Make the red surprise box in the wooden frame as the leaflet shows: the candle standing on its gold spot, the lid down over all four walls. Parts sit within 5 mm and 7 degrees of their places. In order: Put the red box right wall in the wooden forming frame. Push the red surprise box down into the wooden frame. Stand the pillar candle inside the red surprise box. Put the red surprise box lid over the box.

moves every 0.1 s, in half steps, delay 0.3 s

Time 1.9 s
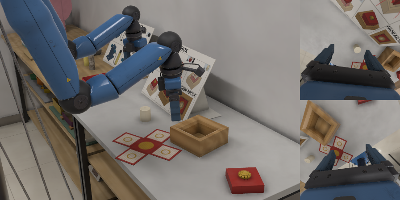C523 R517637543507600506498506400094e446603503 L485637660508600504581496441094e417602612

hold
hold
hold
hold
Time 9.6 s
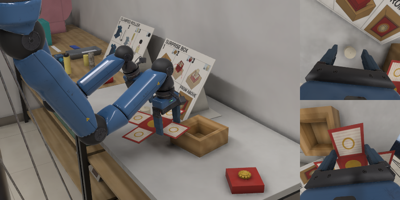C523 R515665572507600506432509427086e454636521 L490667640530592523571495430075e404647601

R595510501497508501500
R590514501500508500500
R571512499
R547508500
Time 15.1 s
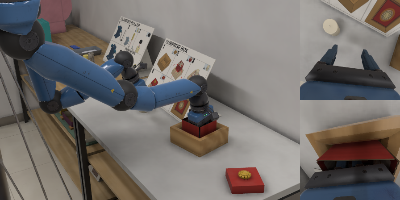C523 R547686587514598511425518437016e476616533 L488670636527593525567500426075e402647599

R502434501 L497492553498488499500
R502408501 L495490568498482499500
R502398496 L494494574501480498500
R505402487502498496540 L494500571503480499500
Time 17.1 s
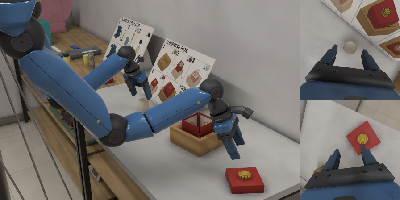C523 R568667526540592497463513408064e469632507 L487670659523593530580499440075e409646606

R503512481
R500502496498500499500
hold
hold
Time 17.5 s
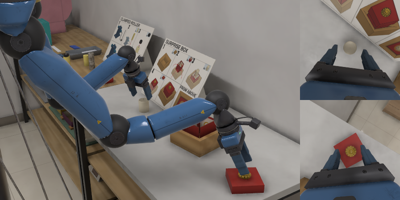C523 R571674515540591486467500406064e471631505 L487670659523593530580499440075e409646606

hold
hold
L502512501
L504528502502500501500
L507544508
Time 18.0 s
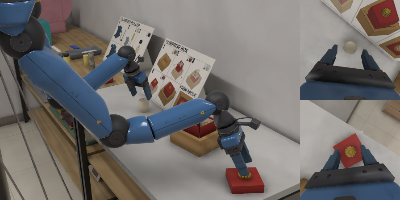C523 R571674515540590486467500406064e471631504 L487670659523593530580499440075e409646606

L510550512500500500460
L507536508500500500460
L504516505501500498460
L501506503
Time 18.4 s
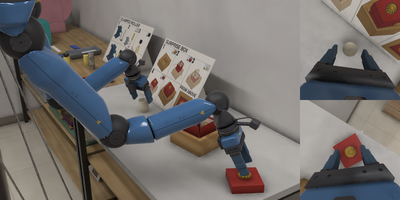C523 R571674515540590486467500406064e470631504 L488676660522593530580500440075e408646605

L500502500500500500460
L498498499500500500460
L500498500500500500490
L500498500500500500490
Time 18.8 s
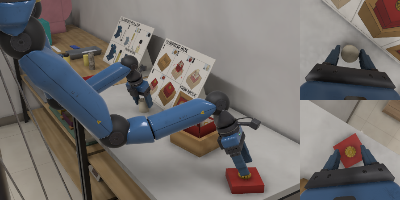C523 R571674515540590486467500406064e471631504 L489682662523593530580500440052e408646605

L500498500500500500490
hold
hold
hold
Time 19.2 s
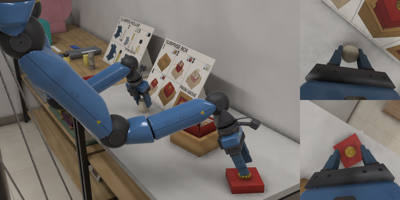C523 R571674515540590486467500406064e470631504 L489682662522593530580500440046e408646606

hold
L508488489500502500500
L519476474
L533464452500504500500
L545456433500506500500
L551454425500506500500
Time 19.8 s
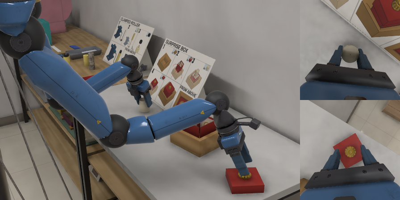C523 R571674515540590486467500406064e471631504 L490680660523593530580500440046e408646606

L555456423500506500500
L555458423499508502500
L556460421497508501500
L556462421498508499500
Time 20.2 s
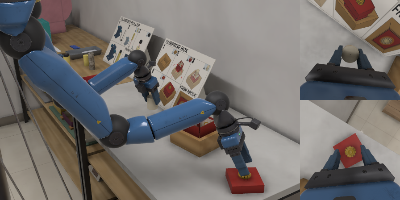C523 R571674515540590486467500406064e471631504 L500671645524592530577500437046e414645604

L556462421500508500500
L557462419500508500500
L557466419500506500500
L557468419500506500500
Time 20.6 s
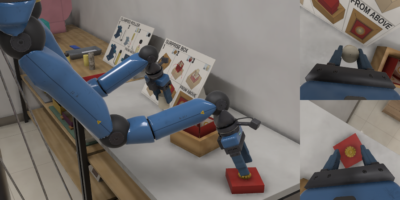C523 R571674515540590486467500406064e471631504 L513662628525593528573500432046e424641602

L557470419498508499500
L558472418498508499500
L558476418500508500500
L557486419501508498500
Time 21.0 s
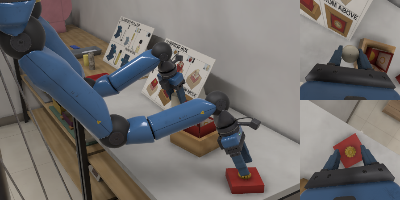C523 R571674515540590486467500406064e471631504 L525655610526593527570501429046e436636596

L554498425499506497500
L538508446498504499500
L522514467
L510510485
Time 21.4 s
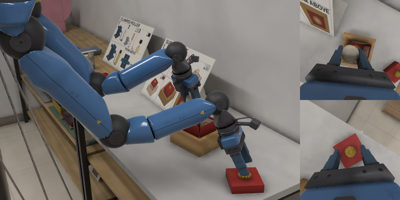C523 R571674515540590486467500406064e471631504 L538651592528593526566501425046e447628589

hold
hold
hold
hold
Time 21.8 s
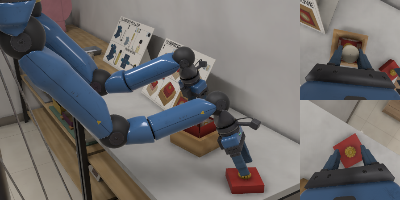C523 R571674515540590486467500406064e471631504 L543654585528593525565500424046e452624585

R500508500 L498512499501502498500
R501518503 L498528499
R501524503 L497548501
R499524502500500500469 L499562502
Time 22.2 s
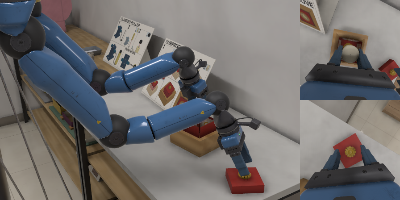C523 R571674515540590486467500406064e471631504 L543654586529593524565500424046e451624585

R498518499 L499572502
R498510499 L500572500
R500504500 L500560500
L498546499
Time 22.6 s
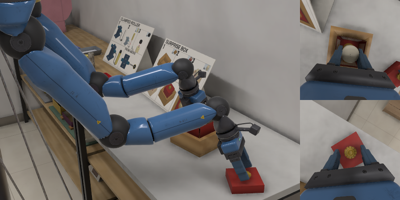C523 R571679515540591486467500406064e470632505 L543666586529592525564500423046e449626585

L498530499
L500516500500500500510
L500506500500500500508
hold
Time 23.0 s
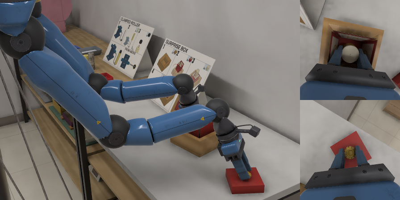C523 R571680515540591486467500406035e470632504 L543679586529592525564500423046e447628586

hold
hold
hold
hold
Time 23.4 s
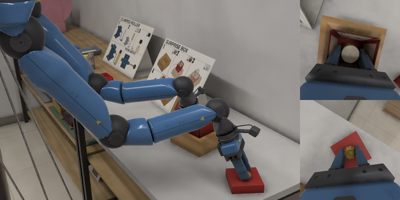C523 R571680515540591486467500406035e470632505 L543680586529592525564500423056e447628586

hold
R492486507500496500500 L500480500
R482470517502492501500 L499458502
R464452533502486501500 L496430503
R449440548504480500500 L491414509498502499500
R438440557504474500500 L479424530491502495500
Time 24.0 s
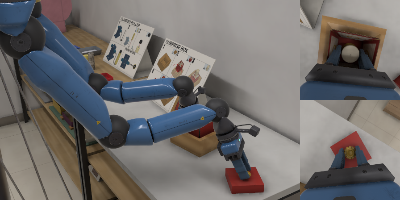C523 R571679516540591486468500405035e470632505 L543678586529592525564500423054e447628586

R435444563504472502500 L466446550481504492500
R432450568504472502500 L456468565476504489500
R431452570504472500500 L452482577475504487500
R429454569504472500500 L448488584483504489500
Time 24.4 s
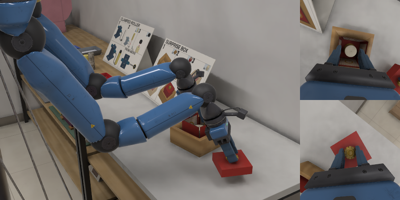C523 R560667525541591495482502402035e463636506 L541662589531593522564497423054e446629588

R427456568505470498500 L445488586494502494500
R427460568505470498500 L441490589503500499500
R427464568504472497500 L441490589507498499500
R427474568505474496500 L443492590509498500500
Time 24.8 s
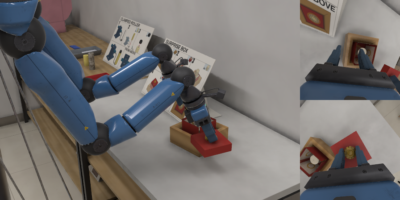C523 R545657540541591506503505400035e456639508 L530657605540592505560479423054e435637598

R431482565505476496500 L446494589511498501500
R448496551504482497500 L457494568509498500500
R467504532503490499500 L472496544
R484506514 L489498521
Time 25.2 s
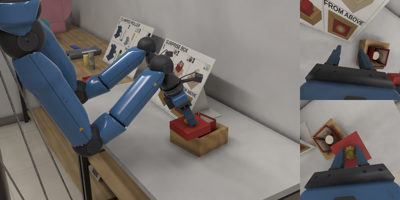C523 R529649555542589518524508403035e448641510 L518655624541591509560481422054e426641604

L497500505502500501500
hold
hold
hold
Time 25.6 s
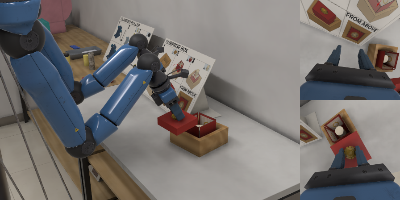C523 R521649563541588523533509406035e444643510 L511654635541590512560483422054e422642606

hold
R500498500
hold
hold
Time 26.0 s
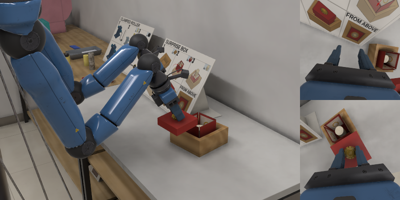C523 R521649563541588523533509406035e444643510 L511654635541590513560484422054e422642606

R511498513
R528496529
R548494546
R563494561
R568500568
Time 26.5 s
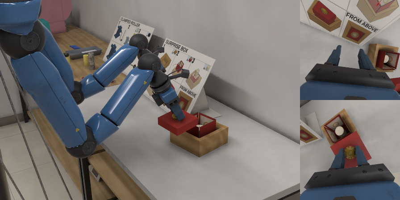C523 R522649564541588523533509406035e445642511 L511654635541590513560484422054e422642606

R567504565
R551508548499500497500
R531510530
R513506514
